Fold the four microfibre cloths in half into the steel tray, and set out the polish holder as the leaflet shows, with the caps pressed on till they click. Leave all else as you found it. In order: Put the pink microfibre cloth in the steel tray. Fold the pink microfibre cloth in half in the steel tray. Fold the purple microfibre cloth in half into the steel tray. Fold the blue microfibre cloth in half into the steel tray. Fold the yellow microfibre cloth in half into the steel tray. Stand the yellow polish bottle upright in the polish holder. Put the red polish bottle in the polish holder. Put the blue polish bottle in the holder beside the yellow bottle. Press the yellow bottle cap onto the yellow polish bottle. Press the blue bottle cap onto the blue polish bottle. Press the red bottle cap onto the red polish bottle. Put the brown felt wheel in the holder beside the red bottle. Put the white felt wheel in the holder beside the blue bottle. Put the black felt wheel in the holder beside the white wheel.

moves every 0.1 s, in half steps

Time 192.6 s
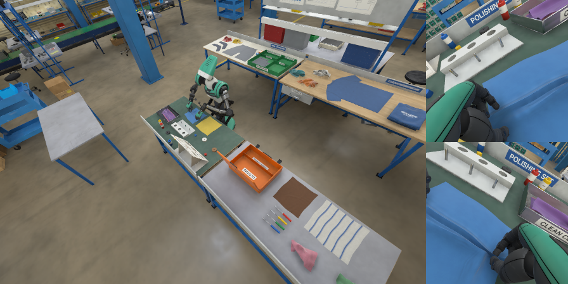C550 R379909732512598487425500433000t516546621i516561624m506545563r490543556l478542551e383892835 L409908693490598515579499561019t515474625i515425626m506456574r491460566l478461560e513887685

Lt501483495i502518496m500500497r500500497l501500497
Lt502479494i503522495
Lm500500497r500500497
L500502500t501491497i501509497m500500497r500500497l500500498
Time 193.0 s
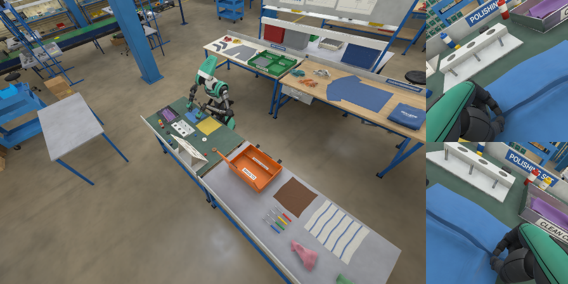C550 R379909732512598487425500433000t516546621i516561624m506545563r490543556l478542551e383892835 L408908693490598515579499561000t516457621i517442623m506456570r491460562l479460556e513887685

Li500508497m500500497l500500498
L499502502t501492497i501509497m500500497r500500497l500500498
Lt501491497i501510497m500500497r499500497l501499498
Lm500500497l500499498
L500502500t501490497i502511497m500500497r500499498l500499498
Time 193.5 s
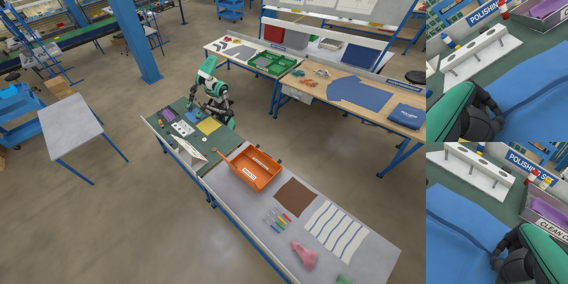C550 R379909732512598487425500433000t516546621i516561624m506545563r490543556l478542551e383892835 L408908693490598515579499561000t516457621i516442623m506456566r490460559l479460554e513887685

R500500500 L500496500i502511496m500500497l500500498
R500492500 L500488500498500499500t501489496i502512496m500499498r500499499l500499498
R500478500500500503500 L498474499497500500500t501488496i502513495m500499498r499499499
R499464502499500504500t500506498i501493498 L500462500497502503500r499499499
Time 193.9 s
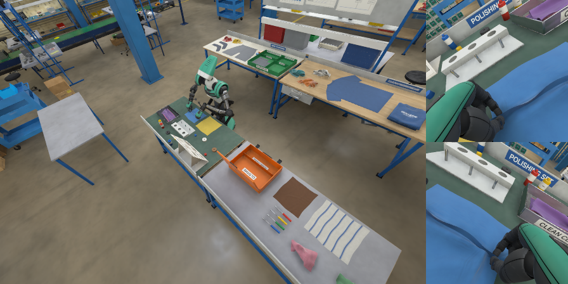C550 R379907732511599487425500433000t516546621i516561624m506545563r490543556l478542551e383892834 L408906693490599514579499561000t516456622i517442624m507455563r490459557l478459551e512887684

R500456500497500503500t500501500i500498500 L500454500496502505500r500499499
R498456499497500503500 L500454500496500505500t501488495r500498499
R497456497497500503500t500502500 L500454500497500503500i501515494
R497454497496500505500i500497499 L498454499496500505500
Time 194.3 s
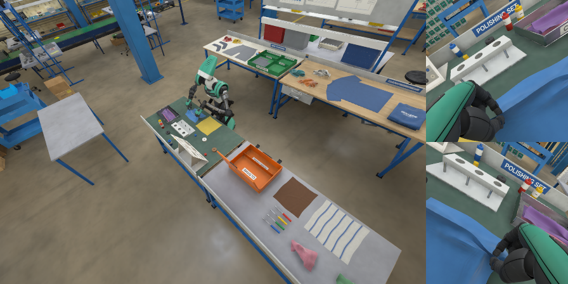C550 R379898732509598485425497434000t516545622i516561624m506545562r490543556l478542551e381892830 L408896693487599511579504561000t516456622i517442624m507455562r490457556l478458551e509886682

R497452497496498505500t500503499 L498452499496500505500
R495452496496498505500 L497450497498498506500
R492452493496498505500t500503499 L495452496498498506500
R492454493496500505500 L494454495496500505500
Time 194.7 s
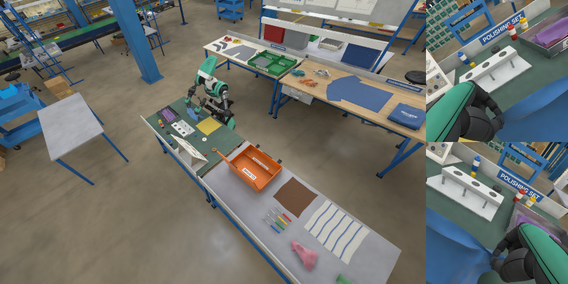C550 R377887731506598482426492433000t516546622i516562624m506545562r490543556l478542551e378890825 L408886692483598509578508561000t516456622i516442624m507455562r490457556l478458551e505885680

R491456492495500506500 L492456493496500505500
R489458491495498506500 L492458493495498506500
R488462490496498505500 L491462492496498505500
R486466488496498505500 L489466491496498505500
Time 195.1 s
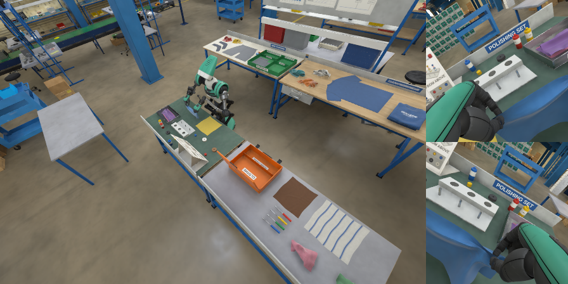C550 R375878729502598479427487433000t516546622i516562624m506545562r490543556l478542551e375889819 L406877691479598505578513562000t516456622i516442624m507455562r490457556l478458551e500883678

R482468484496500505500 L486468485496498505500
R477470480496500505500 L482468484496500505500
R476470476496498505500 L479472482496500505500
R471472475496498505500 L476474479496498505500
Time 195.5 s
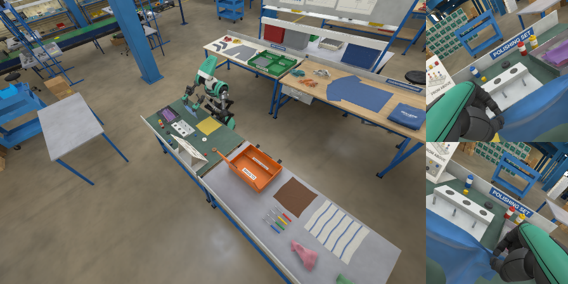C550 R370872724499597476428483432000t516546622i516562624m506545562r490543556l478542551e372886814 L402870687476597502577518562000t516456622i516442624m507455562r490457556l478458551e494881676

R470476474495500503500 L474476475496498505500
R471480475495500503500 L473478477498500506500
R477484480496500505500 L479484482498500506500
R485490487 L486490488
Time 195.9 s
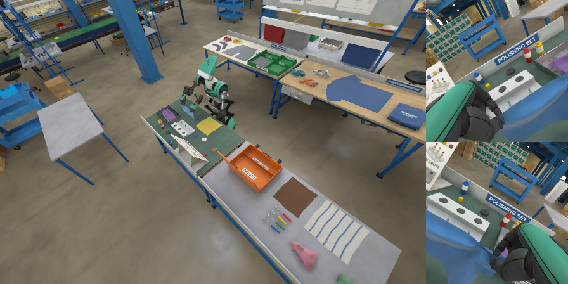C550 R364867719497596473429479433000t516546622i516562624m506545562r490543556l478542551e370884810 L396865682473596500576522562000t516456622i516442624m507455562r490457556l478458551e490879675

hold
R498500499
R500500500
hold
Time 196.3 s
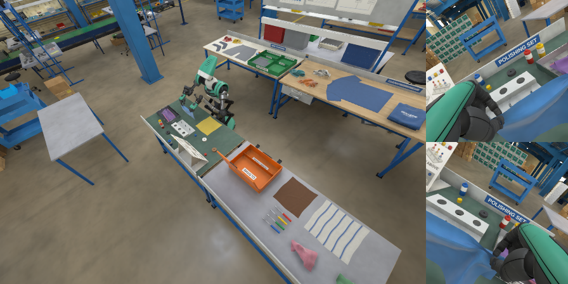C550 R363867718496596473429478433000t516546622i516562624m506545562r490543556l478542551e370883810 L396865682472596500576522562000t516456622i516442624m507455562r490457556l478458551e490879675

hold
hold
hold
hold
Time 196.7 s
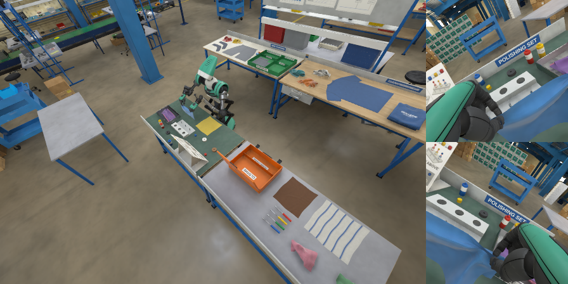C550 R363867718496596473429478433000t516546622i516562624m506545562r490543556l478542551e370883810 L396865682472596500576522562000t516456622i516442624m507455562r490457556l478458551e490879675

hold
hold
hold
hold
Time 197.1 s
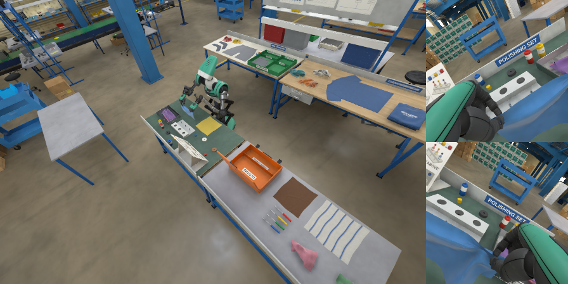C550 R363867718496596473429478433000t516546622i516562624m506545562r490543556l478542551e370883810 L396865682472596500576522562000t516456622i516442624m507455562r490457556l478458551e490879675

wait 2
B500498500
B500491500
B501480501
L496498505 B501468501
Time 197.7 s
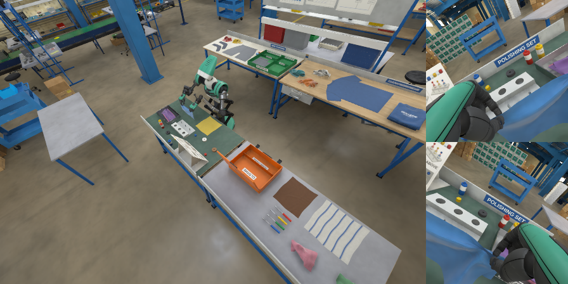C550 R361867720496596473429478433000t516546622i516562624m506545562r490543556l478542551e367883812 L394865684472596500575522562000t516456622i516442624m507455562r490457556l478458551e487879678

B502458502
B502450502
B502444502
B502441502
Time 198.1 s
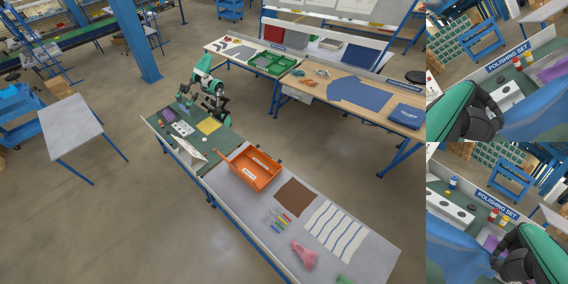C550 R347867735496596473429478433000t516546622i516562624m506545562r490543556l478542551e353883827 L379865699472596500575522562000t516456622i516442624m507455562r490457556l478458551e474879693

B502439502
B502439502
B502442502
B503447502
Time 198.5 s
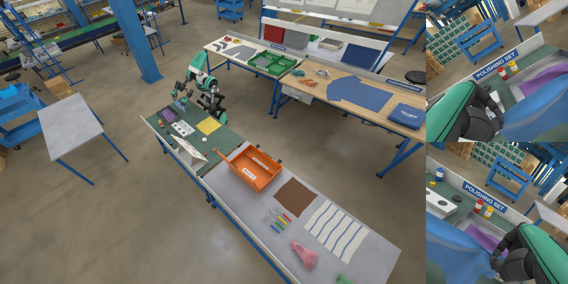C550 R329867754496596473430478432000t516546622i516562624m506545562r490543556l478542551e335883845 L362865718472596499575522563000t516456622i516442624m507455562r490457556l478458551e456879712

B502454501
B501462501
B501472501
B501483501
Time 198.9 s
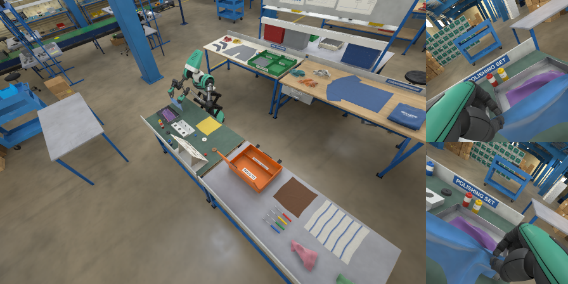C550 R317867766497596473430478432000t516546622i516562624m506545562r490543556l478542551e323883857 L350865730473596499575522563000t516456622i516442624m507455562r490457556l478458551e445879724

hold
hold
hold
hold
